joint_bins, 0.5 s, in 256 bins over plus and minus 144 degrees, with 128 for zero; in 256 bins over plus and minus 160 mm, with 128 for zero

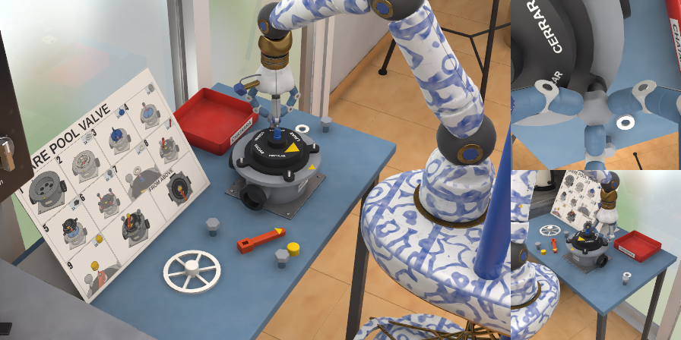R joints -27 25 -35 107 17 53 39, 491 -16 126, 0 0 -100, 56 -83 1, 23, tips 0 -20 132, 17 10 132, -17 9 132. Torso joints 488. Base. Camera -188 1262 1195, 38 -66 -64, -87 -49 0

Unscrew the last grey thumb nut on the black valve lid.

138 126 141 128 121 127 78 14 128 128 128 128 128 128 128 128 128 128 128 128 128
